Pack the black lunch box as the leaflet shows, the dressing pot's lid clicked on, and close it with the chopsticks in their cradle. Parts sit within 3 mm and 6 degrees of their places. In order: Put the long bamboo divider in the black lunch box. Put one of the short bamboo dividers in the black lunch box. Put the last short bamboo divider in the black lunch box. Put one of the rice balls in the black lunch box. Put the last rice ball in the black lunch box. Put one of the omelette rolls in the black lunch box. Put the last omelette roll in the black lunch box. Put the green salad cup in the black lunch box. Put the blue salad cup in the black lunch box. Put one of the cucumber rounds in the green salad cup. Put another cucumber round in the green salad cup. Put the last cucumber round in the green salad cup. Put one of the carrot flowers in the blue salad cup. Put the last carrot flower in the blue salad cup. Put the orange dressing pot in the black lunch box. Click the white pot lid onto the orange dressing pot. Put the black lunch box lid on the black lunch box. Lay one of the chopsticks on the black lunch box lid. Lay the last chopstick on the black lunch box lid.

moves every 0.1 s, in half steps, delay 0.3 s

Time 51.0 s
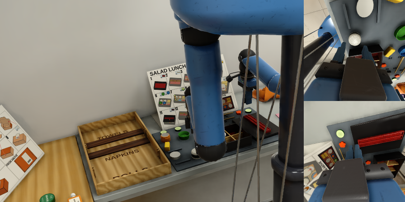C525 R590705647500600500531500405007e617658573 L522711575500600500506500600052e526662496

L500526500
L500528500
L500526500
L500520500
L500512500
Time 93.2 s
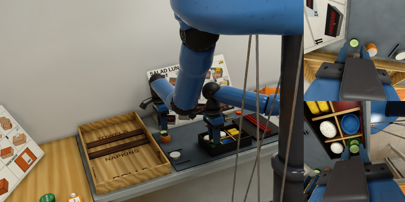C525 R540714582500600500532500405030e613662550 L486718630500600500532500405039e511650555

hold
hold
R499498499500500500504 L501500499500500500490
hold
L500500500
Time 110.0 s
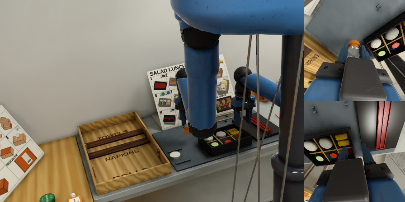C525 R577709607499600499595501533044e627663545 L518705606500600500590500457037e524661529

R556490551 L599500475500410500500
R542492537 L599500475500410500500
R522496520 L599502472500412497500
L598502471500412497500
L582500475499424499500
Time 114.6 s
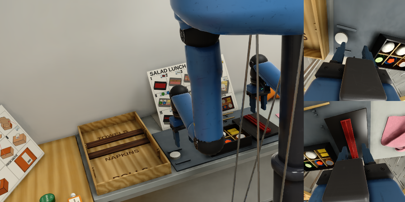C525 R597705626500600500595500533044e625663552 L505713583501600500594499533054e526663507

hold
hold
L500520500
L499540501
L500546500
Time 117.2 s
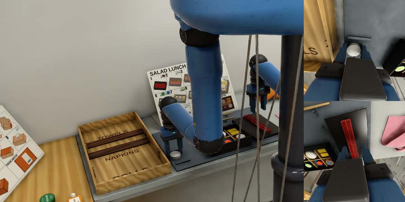C525 R597706626500600500595500533044e625663552 L497722582500600500597500523044e526663508

L617486519500458500500
L621498521500456497500
L621500521500456497500
L620500519500456497500
L620500519500456497500
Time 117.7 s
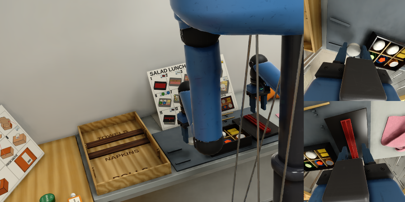C525 R597705625500600500595500533044e625663552 L519710585499600500587501549044e526663507

L620502519500458497500
L616500518501460499500
L593500515501466499500
L564500510500476497500
L532500504
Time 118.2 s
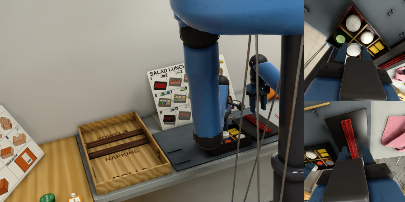C525 R597705626500600500595500533044e625663552 L552710591499600500560501580044e527663516

L510500501
L500500500500500500500
hold
hold
L501508501
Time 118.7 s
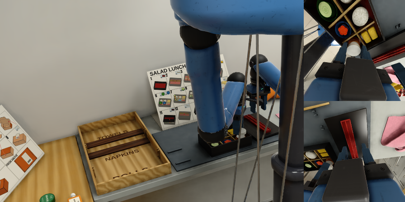C525 R597706626500600500595500533044e625663552 L567710593500600500544500590044e532662522

L501518501
L500520500
L499518499
L500518500
L500518500
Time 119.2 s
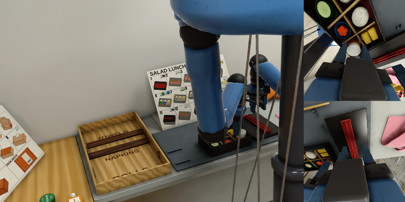C525 R597706626500600500595500533044e625663552 L567712593500600500544500590044e532662522

L500514500
L500510500
L500514500
L500518500
hold
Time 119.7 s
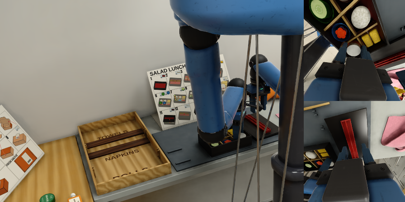C525 R597705625500600500595500533044e625663552 L567717593500600500544500590044e531662522

hold
L499510499
L499502499
L499494499
L499488499
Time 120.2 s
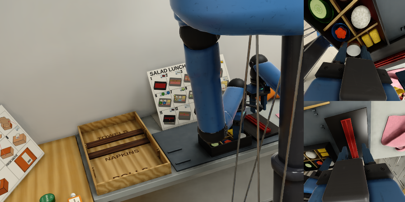C525 R597705625500600500595500533044e625662552 L567717593500600500544500590044e532662522

L500488500
hold
hold
hold
L500504500
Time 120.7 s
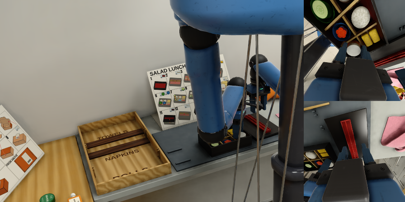C525 R597706626500600500595500533044e625663552 L567715593500600500544500590044e531662522

L500508500
L500508500
L500504500500500500510
L500500500500500500505
L500500500
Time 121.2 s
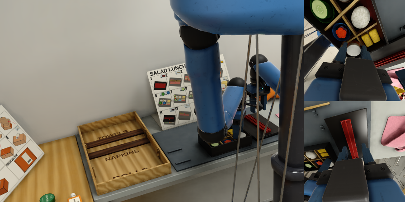C525 R597705626500600500595500533044e625663552 L567716593500600500544500590044e531662522

hold
hold
hold
hold
hold
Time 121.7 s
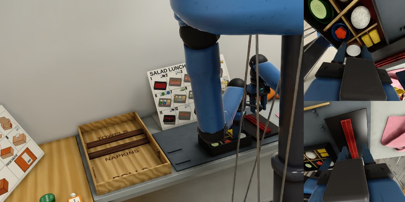C525 R597705626500600500595500533044e625663552 L567717593500600500544500590049e531662522

R499508484 L501488499
R496516467500498500500 L494478497
R496516465500496500500 L460470486
R497514469 L424470471
R497508480 L400478464
L386486461500500500511
L381490460
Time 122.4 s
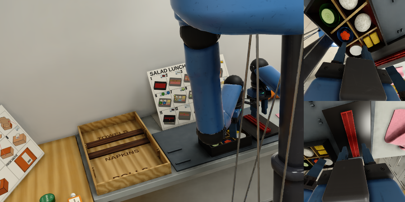C525 R596709620500600500594500534044e626663547 L561712591500600500544500590049e530662520

L383492458
L383492458
L381490460
L384490460
L389492461
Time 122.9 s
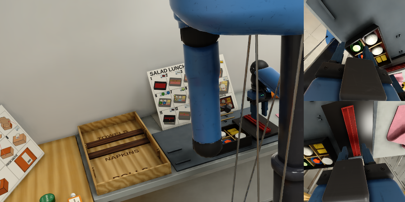C525 R596709618500600500594500534044e627663545 L530708580501600500544499590060e525663503

L410494468
L437496478
L466498488
hold
hold
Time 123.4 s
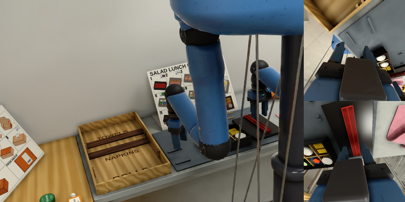C525 R596709618500600500594500534044e627663545 L502706571501600500544499590060e530662497

hold
R496520513
R490542524
R491550523
R494546514
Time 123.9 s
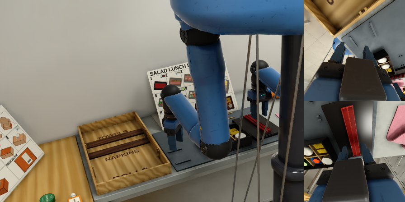C525 R596710618500600500594500534044e627663545 L500705570500600500544500590060e531662498

R497530506
R500514500
R501506499
hold
hold
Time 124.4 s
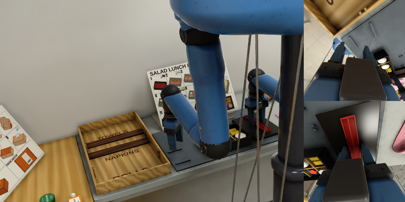C525 R594721622500600500594500534044e626663549 L499706570500600500544500590060e531662498

R499500501500500500460
R500500500500500500460
R500498500500500500460
hold
R500500500500500500460
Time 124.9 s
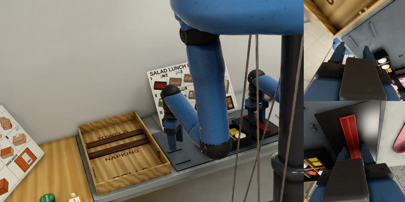C525 R594722622500600500594500534044e626663549 L499706570500600500544500590060e531662498

R500500500500500500490
R500500500500500500490
R500500500500500500490
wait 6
R499482499
R497462497
R492444494
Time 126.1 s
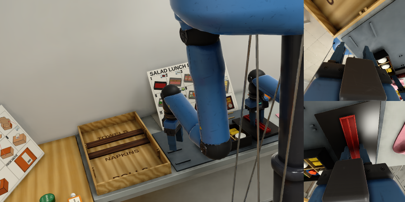C525 R594721622500600500594500534031e626663549 L499705570500600500544500590060e531662498

R487434490
R487442490
R490460493
R494480497
hold
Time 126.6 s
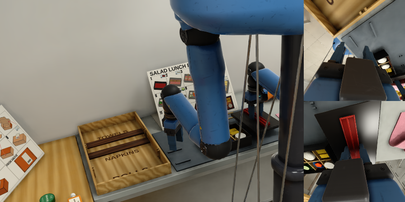C525 R593710621500600500594500534031e626663549 L499705570500600500544500590060e531662498

hold
hold
R479500484500524500500
R456500467499552501500
R439500456497570503500
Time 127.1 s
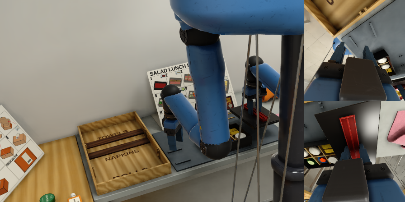C525 R591705620500600500594500534031e625663550 L499706570500600500544500590060e531662498

R431500450497582506500
R427500449499586504500
R427500449499588504500
R428498450499588507500
R428498450499588507500
